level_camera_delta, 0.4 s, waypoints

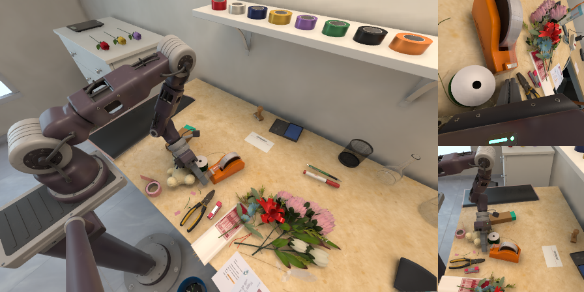R -59 606 330, 52 73 -44, 36 -65 -67, 2. Camera 632, 0 77 64, 100 0 0

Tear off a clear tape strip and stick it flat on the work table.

R498503497492492511499
